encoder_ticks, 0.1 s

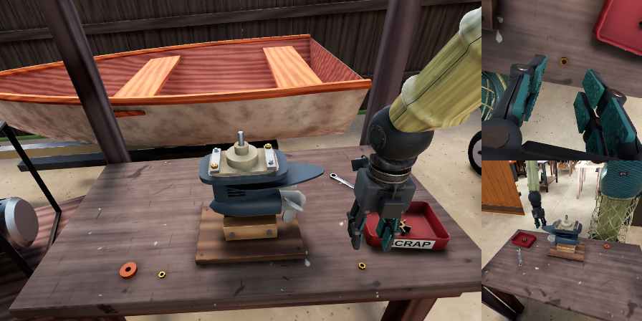R joints 129 42 3 108 -64 -31 21, 634 -481 110, -1 0 -100, 12 -99 0, 44. Torso joints 704. Base. Camera 236 -330 553, 80 20 -56, 20 -98 -7
3518,2530,2078,3272,1315,1693,2282,44,704,0,0,2048

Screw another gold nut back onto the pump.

3448,2549,2112,3247,1247,1714,2164,44,703,0,0,2048
